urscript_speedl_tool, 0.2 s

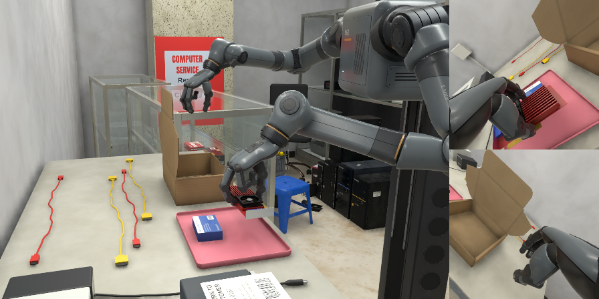R -91 206 1372, 0 100 0, -89 0 -45, 36, tips 17 21 124, 26 73 125, 6 72 125, -13 40 67. L 46 329 860, 1 100 0, 95 -1 31, 47, tips 16 -14 124, 26 -77 124, 6 -77 124, -13 -42 57. Base. Camera 419, 0 25 97, 100 0 0

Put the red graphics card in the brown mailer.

speedl(in_tool([0.000, 0.000, 0.000, 0.00, 0.00, 0.00]), a=5) # right
rq_move(162) # right
set_thumb([0.000, 0.000, 0.000]) # right
set_index([0.000, 0.000, 0.000]) # right
set_middle([0.000, 0.000, 0.000]) # right
set_ring([0.000, 0.000, 0.000]) # right
speedl(in_tool([0.233, -0.072, -0.077, 0.00, 0.00, 0.09]), a=5) # left
rq_move(170) # left
set_thumb([0.000, 0.000, 0.000]) # left
set_index([0.000, 0.000, 0.000]) # left
set_middle([0.000, 0.000, 0.000]) # left
set_ring([0.000, 0.000, 0.000]) # left
set_base([0.000, 0.000, 0.01])
